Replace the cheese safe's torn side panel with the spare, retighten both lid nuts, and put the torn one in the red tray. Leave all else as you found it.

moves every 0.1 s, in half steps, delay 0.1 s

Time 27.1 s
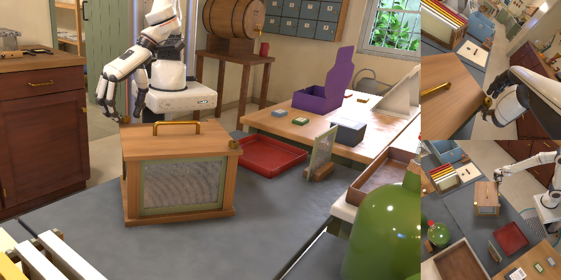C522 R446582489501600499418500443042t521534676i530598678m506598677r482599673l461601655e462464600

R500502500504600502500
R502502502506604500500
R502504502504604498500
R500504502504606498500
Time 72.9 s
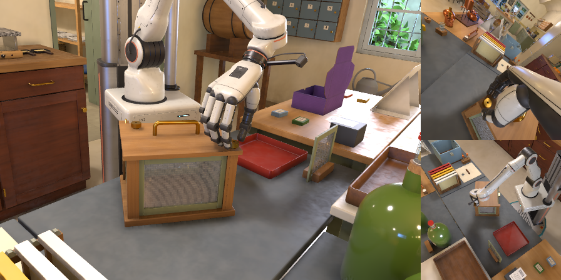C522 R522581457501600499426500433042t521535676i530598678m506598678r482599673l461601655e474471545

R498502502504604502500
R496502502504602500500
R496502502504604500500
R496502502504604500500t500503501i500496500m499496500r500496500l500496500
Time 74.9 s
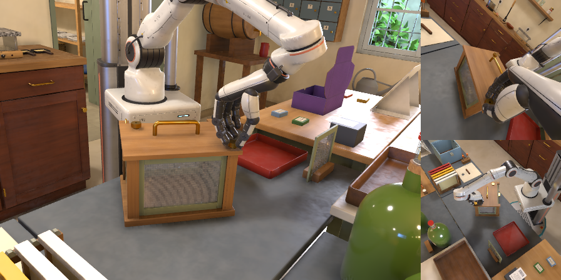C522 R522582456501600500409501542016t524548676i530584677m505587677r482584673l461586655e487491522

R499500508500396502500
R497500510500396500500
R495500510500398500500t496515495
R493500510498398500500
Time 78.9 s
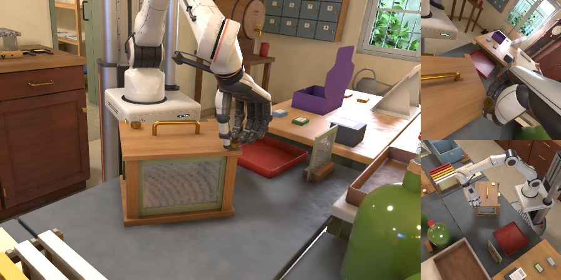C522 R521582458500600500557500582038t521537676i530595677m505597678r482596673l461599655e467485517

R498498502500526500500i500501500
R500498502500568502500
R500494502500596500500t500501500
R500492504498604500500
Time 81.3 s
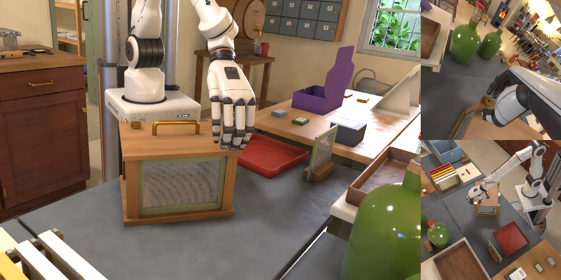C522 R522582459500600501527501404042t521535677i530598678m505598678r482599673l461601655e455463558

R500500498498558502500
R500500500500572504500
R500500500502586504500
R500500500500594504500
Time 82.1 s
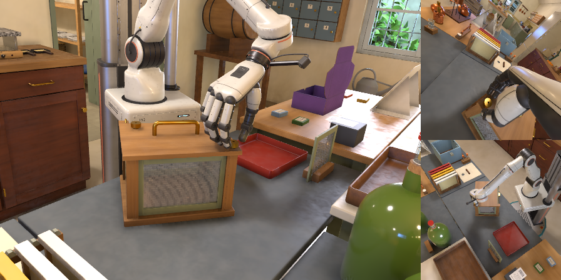C522 R522581457501600498420500440042t521535677i530598678m505598678r482599673l461601655e476473543

R498502500504604502500
R496502502504602500500
R496504502504602498500t500501500r500499500l500499500
R496502502504604498500r500496500l500496500
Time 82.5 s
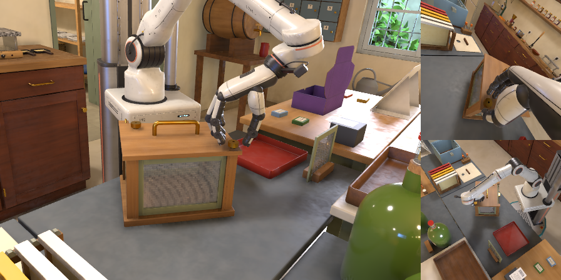C522 R522581456499600498401500516042t521535677i530598678m505598678r482599673l461601655e487487527

R496502502504604498500t500506499i500497500m500499500r500494500l500494500
R496502502502602498500t500503500i500498500m500497500r500497500l500498500
R496500502502598498500t500507500i500493500m500492500r500494500l500495500
R498498502502578496500t500510500i500488500m500488500r500494500l500495500
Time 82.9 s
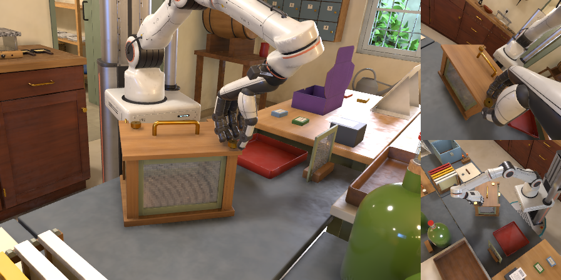C522 R521582457498600499441500581036t521539676i530596678m505597678r482594673l461597655e485497515

R498498502502540496500t500503500i500498500m500499500r500496500l500496500
Rt501510498i499495499m500498499r500496500l501495500
Rt501515495i499494497m501497498r500496500
Rt501518495i499490498m501494499l500496500
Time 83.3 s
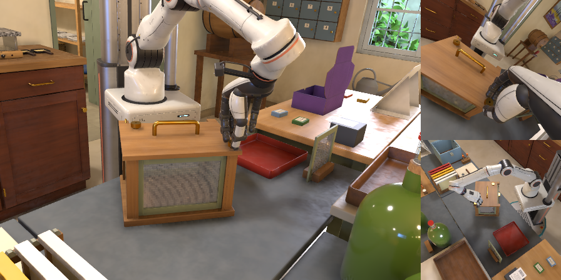C522 R521582457498600499474500596024t522545676i530589678m505591678r482588673l461592655e481497511

R500498504500480496500i500492498m500496499
R500498504500442496500
R500500504500412500500i500491497m500495498r500499500l500498500
R502502504500398502500t501516495i500493498
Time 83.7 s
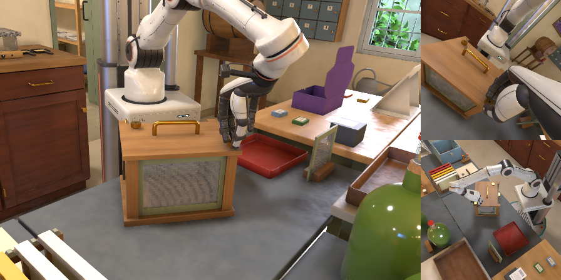C522 R521582456501600499455501590018t522548676i530586677m505588677r482585673l461588655e483497513

R502502506500396502500
R502500506500396500500
R500500506500396500500
R498502506498398502500
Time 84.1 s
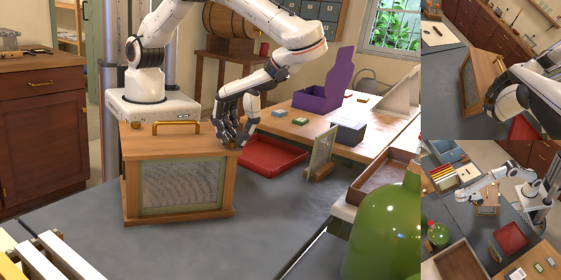C522 R522582456501600500405501532017t524548676i530586677m505587677r482584673l461586655e487490524

R498500506498396502500t498516495m500497499
R498500506500398502500
R496500506500398500500
R494500506498402498500
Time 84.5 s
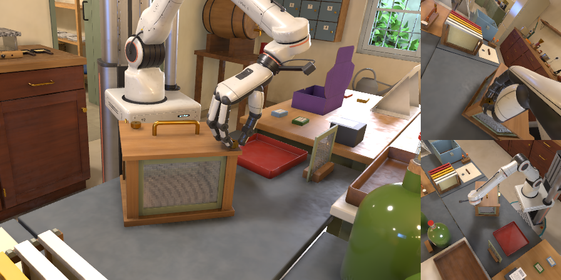C522 R523582457500600500411500455017t524548676i530586677m505587677r482584673l461586655e480476539

R493500508498402498500
R494500506498402500500t497516495i499493498
R492500505498406498500
R492500503498418498500
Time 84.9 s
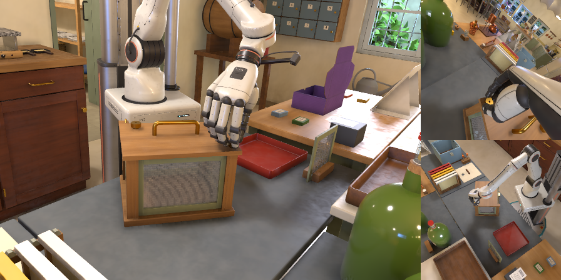C522 R523582458499600500465500406017t524548676i530586677m505587677r482584673l461586655e466466551

R492500503500428498500
R492500503500442498500
R492502501500452496500
R492500501500460498500
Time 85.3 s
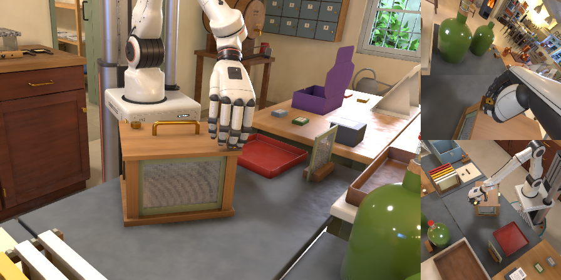C522 R523582459499600500520501402017t523549676i530587678m505588677r482584673l461586655e456463557

R492500499500466498500t497514495
R494500500500470498500
R494500500500474498500
R494500500500478498500
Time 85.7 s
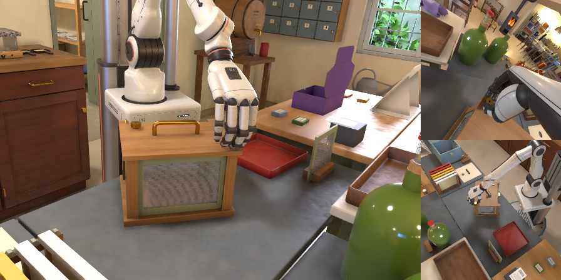C522 R523582459499600500546500411017t523549675i530587678m505588677r482584673l461586655e454463557

R494500500500478498500
R494500500500476498500
R496500498500474498500
R496500498500472498500
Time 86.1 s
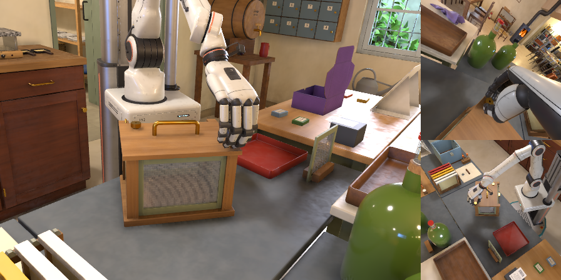C522 R522582459500600500561500421017t522549675i530587678m505588677r482584673l461586655e453463556

R496498498500468498500
R496498498500462498500
R496498498500456498500
R496498498500448498500
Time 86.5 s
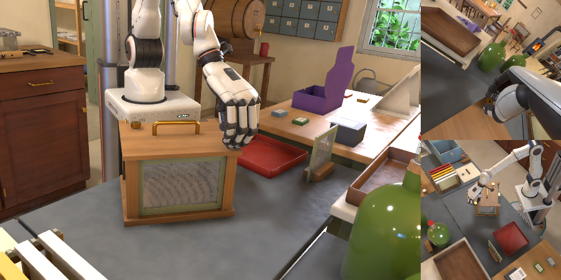C522 R522582459499600500578500438017t522549675i530587678m505588677r482584673l461586655e453464553

R496498496500438498500
R496498496500430498500t498513496m501494498
R498498496502416498500
R498498496502406498500
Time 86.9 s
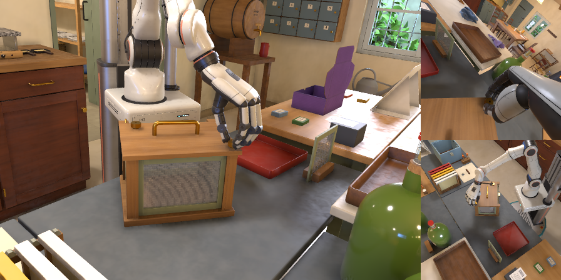C522 R521582459499600499598501479017t522549675i530587678m505588677r482584673l461586655e455467544

R498498496502400498500
R498498496502398498500t499510497i499495498m500497499
R500500496502398498500t500503499i500499499m500499499
R502500496504410500500t500499500i500501500m500501500r500501500l500501500
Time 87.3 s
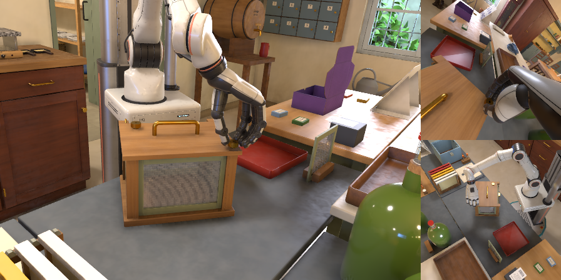C522 R520582459500600498585501552018t521548676i530586678m505588678r482584673l461586655e461476526

R502500498504448502500t499499500i500501500r500502500l500502500
Rt499498500i500502500m500502500r500503500l500503500
R502498502502498500500t499498500i500502500m500503500r500503500l500503500
Rt499493500i500507500m500507500r500508500l500508500
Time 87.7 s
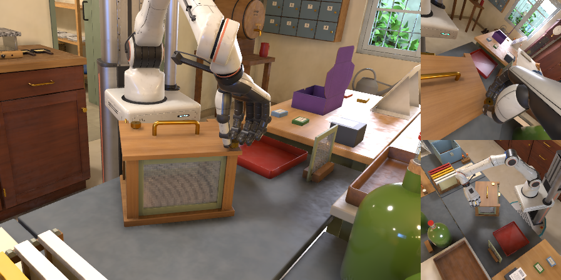C522 R520582458500600499556500583022t523545676i530588678m505589677r482586673l461588655e467485517

Rt498489500i500509500m500508500r500512500l500513500
hold
Rt500496500
R498498502500514500500
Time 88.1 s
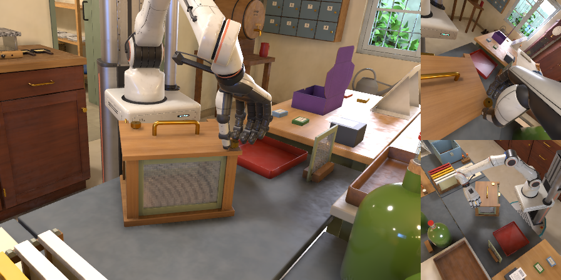C522 R521582458500600500556500583041t521535676i530597677m505598677r482598673l461600655e467485516

R496496502500552502500
R496492502500588502500t500500501
R498490504500604500500
R500492504498606498500
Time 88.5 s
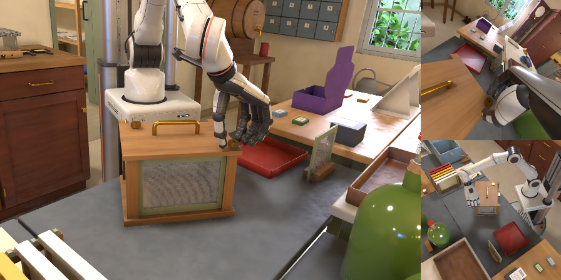C522 R521582458498600501582501558042t521535676i530598678m505598677r482599673l461602655e463479522

R500496504496600498500
R498496504496596500500
R498496504496584500500
R500496502496570500500
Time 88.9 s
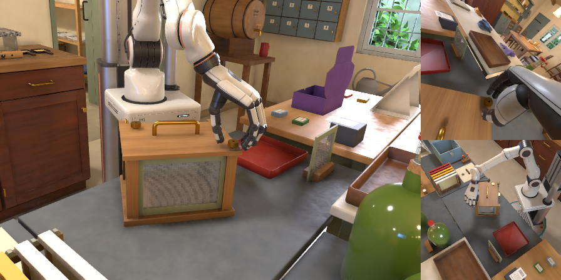C522 R521582459499600502599502485042t521534677i530598678m505598677r482599673l461602655e456468541

R500496502496562500500
R500496502496552500500
R500498502496542502500
R500498502498538502500
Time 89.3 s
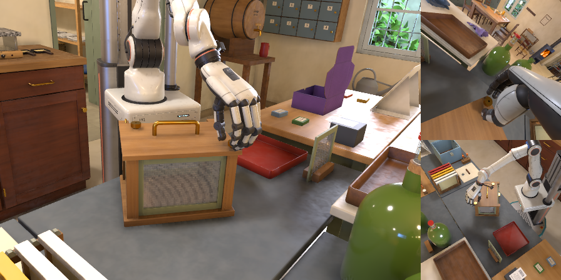C522 R521582459500600501581501441042t521534677i530598678m505598677r482599673l461602655e453464552

R500498502498532502500
R500496500498528500500
R500498502498528500500
R500498502498526502500
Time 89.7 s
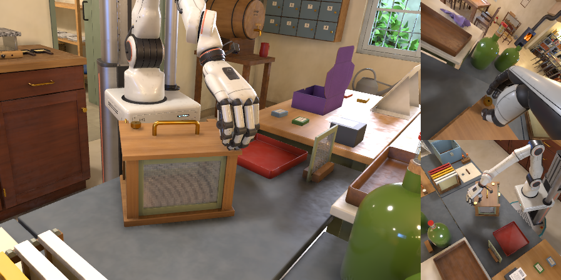C522 R522582459500600501563501422042t521534677i530598678m505598677r482599673l461602655e453463556

R500498500498524502500
R500498500500524502500
R500498500500526502500
R500498500498530502500
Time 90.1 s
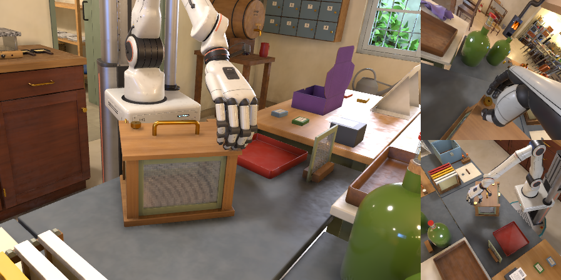C522 R522582459500600501546500411042t521534677i530598678m505598677r482599673l461602655e453463557

R498498500498532502500
R498498500500540502500
R498498500500550502500
R500498500498556502500
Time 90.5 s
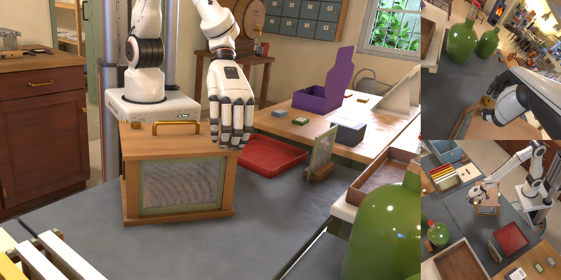C522 R522582458501600501522501402042t521534677i530598678m505598677r482599673l461602655e455463558

R500500500500566502500
R500500498500580504500
R500502498502590504500
R502500500502596504500
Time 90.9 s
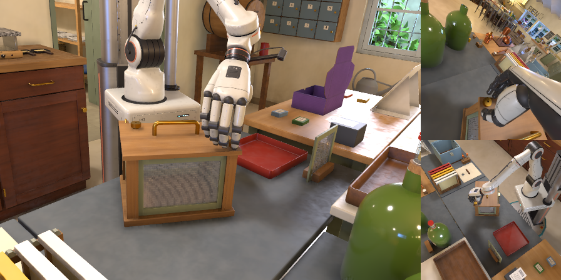C522 R522581458501600500471500404042t521534677i530598678m505598677r482599673l461602655e463465553

R500502500502600504500
R498502500502600504500
R498502502504602502500
R498502502504606500500
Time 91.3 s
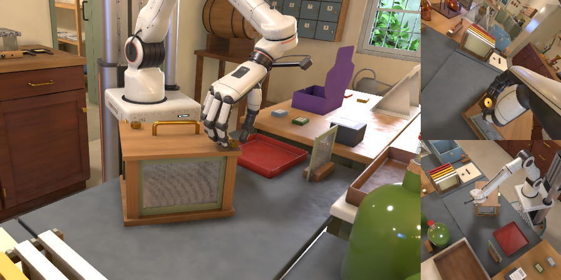C522 R522581457500600498414499450042t521534677i530598678m505598677r482599673l461602655e478474541

R498502502504606500500
R496502502504604500500
R496502502504602500500t500504500i500498501m500497501r500496500l500496500
R496502502504604498500i500497501m500496501
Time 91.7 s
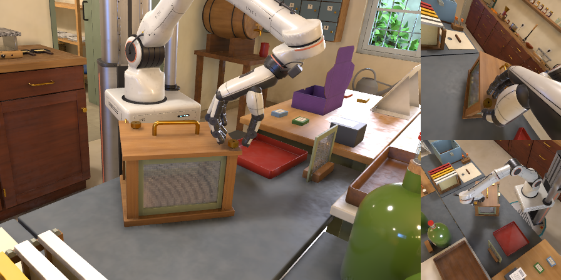C522 R521581457499600498404500527042t521534677i530598678m505598677r482599673l461602655e487488525

R496502502502602498500t500507499i500493500m500493500r500493500l500493500
R496500502502600498500t500511500i500489500m500489500r500494500l500490500
R496500502502588496500t500504499i500497499m500499499r500494500l500494500
R496498502502556496500t500499500i500498500m500499500r500498500l500499500
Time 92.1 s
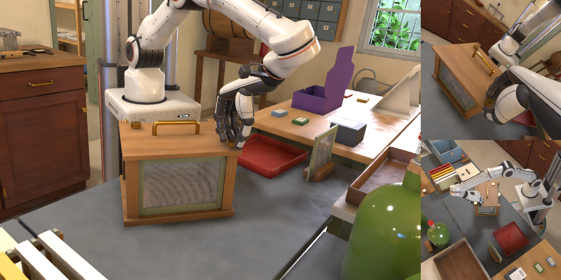C522 R520582457498600499450500587027t521542677i530591678m505590678r482592673l461594655e484497514

Ri500496500m500499500r500495500l500497500
Rt501507499i499495500m500496500
Rt501515497i499493498m501495499
Rt500499500i500499500m500497500
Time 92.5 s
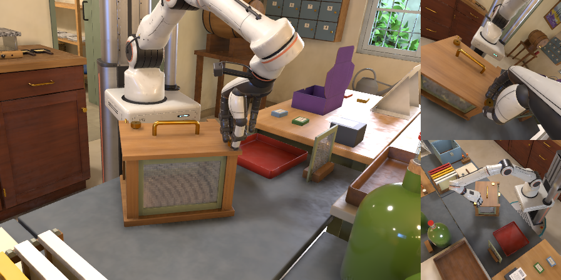C522 R520582457499600500473500596022t521543676i530586678m505588678r482586673l460589655e481497512

R500498502500494498500t500503499i500496499m500498499r500496500l500496500
R500498502500460498500t501509497i500493498m500497498
R502500500500424498500t501517495i499490497m500496498
R504500500500406500500
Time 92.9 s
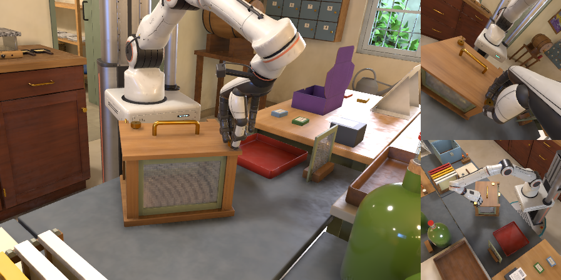C522 R520582457500600500461500592019t522545676i530584678m505587678r482582673l460585655e482497512

R504500502498398502500i499491497m501495498
R502500504498396502500t499515496i500490497r500499500
R502500506498396502500
R502500506500398500500
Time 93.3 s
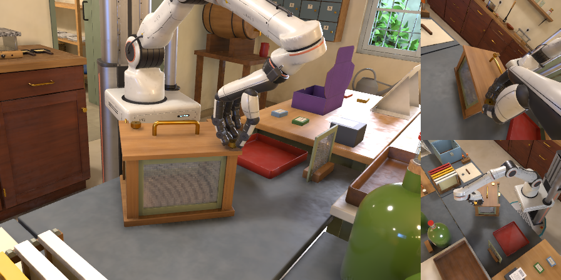C522 R521582456501600500409501541017t523546676i530584678m506586677r482581673l461584655e487491522

R500500506500396500500
R499500508498396500500
R497500508498398500500
R495500508498400500500
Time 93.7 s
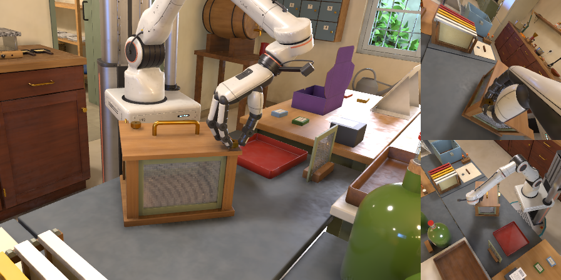C522 R522582456501600500406501465017t523546676i531583678m506586677r482581673l461584655e481478537

R495500508498402500500t497516495m500496499
R493500508498402500500
R492500507500404498500
R492500507500414498500
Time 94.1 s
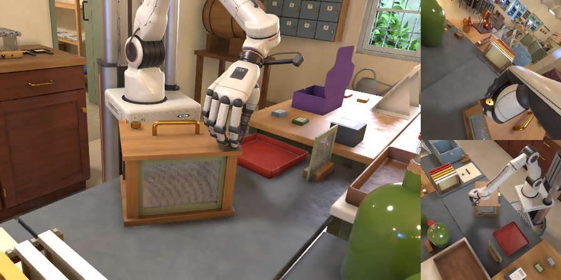C522 R523582457500600500458500409017t523546676i531583678m506586677r482580673l461584655e467467550

R490500505498428498500
R490500505500436498500
R490500505500446498500
R490500503500456498500
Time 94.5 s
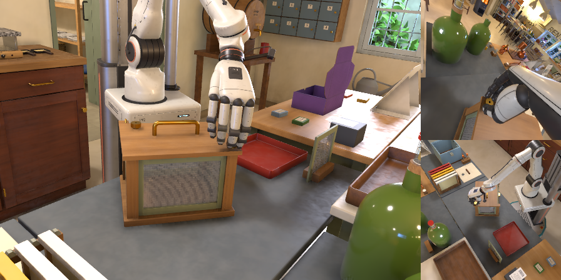C522 R523582458499600500515500401017t523547676i531584678m506587678r482580673l461584655e457464556

R490500503500464498500
R490500501500470498500
R490500501500474498500
R492500501502476498500
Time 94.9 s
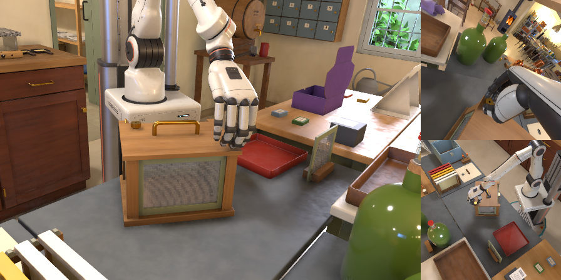C522 R523582459499600500543500410017t523547676i531585678m506587678r482580673l461584655e454463557

R492500501502476498500t496514496m500494498
R492500501500476498500
R492500499500476498500
R492500499502474498500
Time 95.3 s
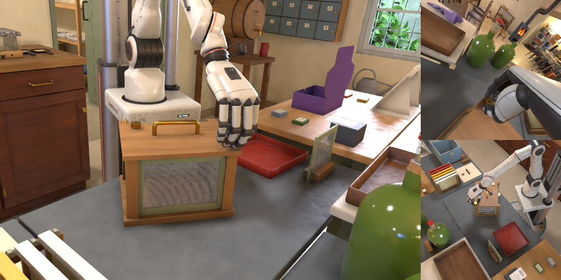C522 R523582459500600500559500419017t523548676i531585678m505587678r482580673l461584655e453463557

R492498499502470498500
R492498499500466500500
R492498499500458498500
R492498497500452498500
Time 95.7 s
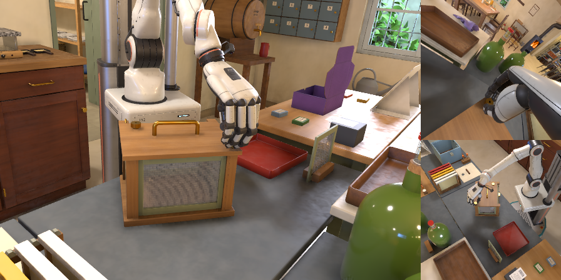C522 R522582459499600500576501435017t522548676i531585678m505588678r482580673l461584655e453464554

R492498497500444498500t498513496m501492497
R494498496500436498500
R494498496500422498500
R494498496502410498500
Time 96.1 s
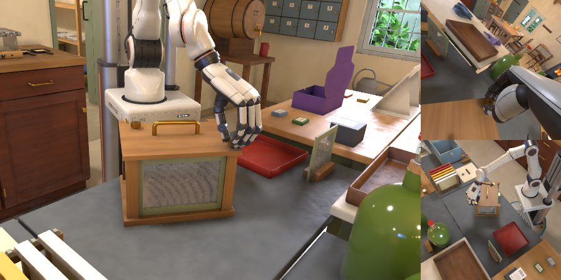C522 R522582459499600499596501472017t521547676i531584678m506588678r482580673l461584655e454466546

R494498496502404498500
R494498496502400498500t499513496m500493497
R496498494502396498500t499506499i499496499m500497499
R498498494502400500500t500499500i500501500m501500500
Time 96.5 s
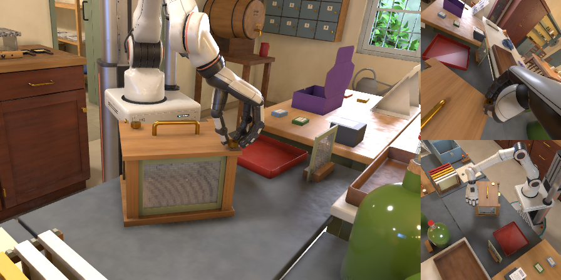C522 R521582459500600498590501543017t521547676i531584678m506587678r482580673l461584655e460475528

R500498496504426502500m500501500r500501500l500501500
R500500498504468502500t499498500i500501500m500502500r500502500l500502500
Rt499498500i500501500m500502500r500503500l500503500
Rt499497500i500502500m500504500r500504500l500504500
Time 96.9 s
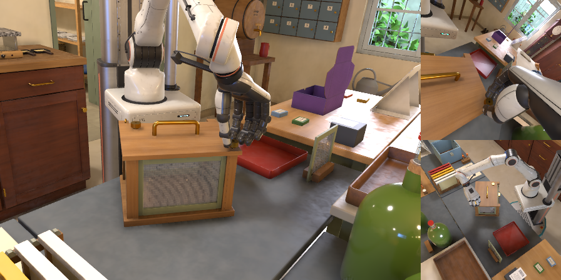C522 R520582458501600499556500583022t522545676i531587679m506589678r482581673l461585655e467485517

Rt499491500i500511499m500508500r500512500l500512500
Rt500491500i499512499m500508499r500516500l500512500
Rt500494500i499508499r500512500l500511500
Ri499502500
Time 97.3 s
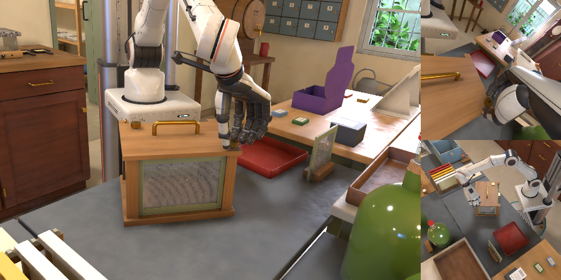C522 R520582458500600500557500582038t521537676i531596678m506597678r482593673l461596655e467485517

R498496502500526500500
R498496504500570502500
R498492504500596500500
R500492504498604498500
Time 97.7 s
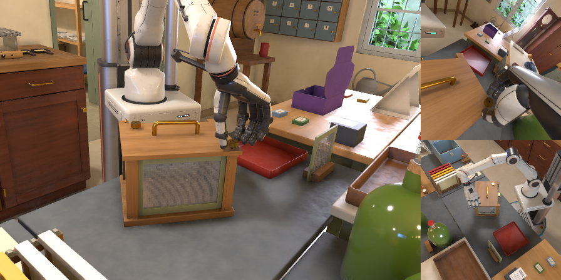C522 R520582458499600500575501566042t521535676i530598678m506599678r482599673l460601655e464481521

R500494502498602498500
R500494504498598500500
R498496504496592500500
R500496504496578500500
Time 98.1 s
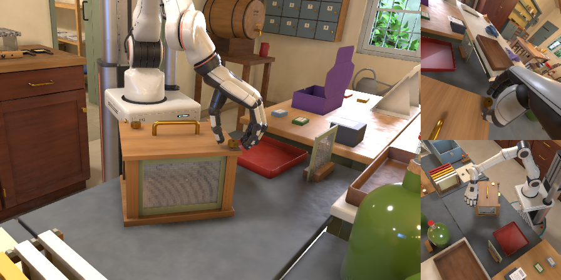C522 R521582459499600502600501496042t521535676i530598678m506599678r482599673l461601655e456469538

R500496502496568500500
R500496502496558500500
R500498504496546500500
R500498502498540502500
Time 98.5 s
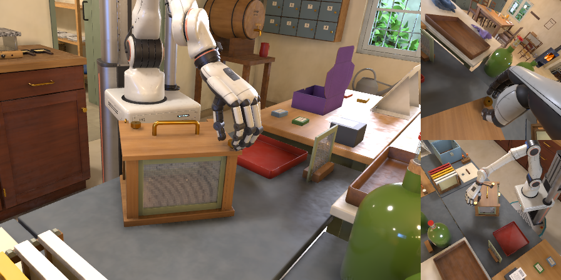C522 R521582459500600501584501445042t521535676i530598678m506599678r482599673l461601655e453464551

R500498500498536502500
R500498500498532502500
R500498502498528502500
R500498502498526502500
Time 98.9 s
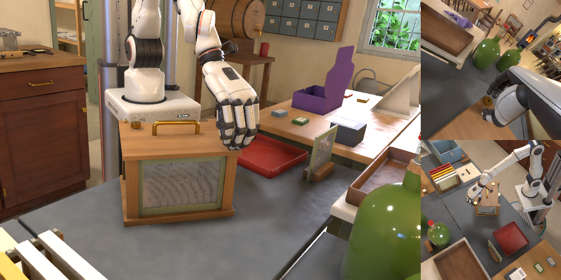C522 R521582459500600501565501424042t521535676i530598678m506599678r482599673l461601655e453463555

R500498500498526502500
R498496500498526502500
R500496500498526500500
R500498500500528500500
